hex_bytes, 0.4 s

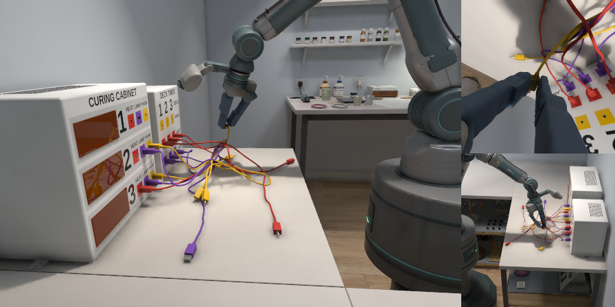R -26 174 881, -29 91 30, -89 -14 -43, 12. Base. Camera 314, -1 30 96, 100 3 0

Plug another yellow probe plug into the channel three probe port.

6C89BA80E5828CC2DFFF1800800800
